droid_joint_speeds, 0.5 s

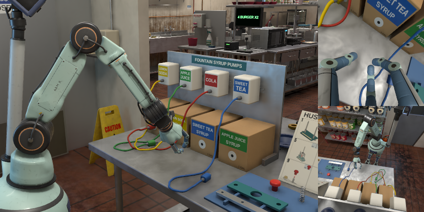R joints 16 17 120 88 25 -26, 521 -51 102, 58 24 -77, 36 -93 -3, 29, tips 0 -45 146, 10 6 146, -10 5 147. Torso joints 249. Camera -120 -1171 655, 42 86 -28, 90 -44 -1

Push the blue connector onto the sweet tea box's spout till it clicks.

[0.49, 0.25, -0.24, -0.12, 0.41, -0.26, 0.80, 0.000, 0.000, 0.000, 0.000, 0.000, 0.000, 0.000, 0.000, 0.000, 0.000]
